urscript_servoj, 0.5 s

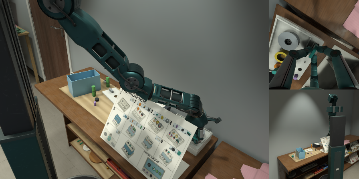R joints 23 36 39 36 -47 112, 590 -174 82, 6 -8 -100, -91 -41 -2, 18, tips 0 -16 155, 16 9 154, -16 9 153. Torso joints 816. Base. Camera 45 -673 752, 34 78 -52, 93 -37 5
servoj([0.4018, 0.6219, 0.6801, 0.6277, -0.8183, 1.9629])
rq_move(224)
set_thumb([0.000, -0.016, 0.155])
set_index([0.016, 0.009, 0.154])
set_middle([-0.016, 0.009, 0.153])
set_torso([0.816])
set_base([0.000, 0.000, 0.0000])

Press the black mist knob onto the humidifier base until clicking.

servoj([0.4058, 0.6089, 0.7156, 0.6178, -0.8389, 1.9768])
rq_move(165)
set_thumb([0.000, -0.034, 0.152])
set_index([0.030, 0.017, 0.152])
set_middle([-0.032, 0.019, 0.152])
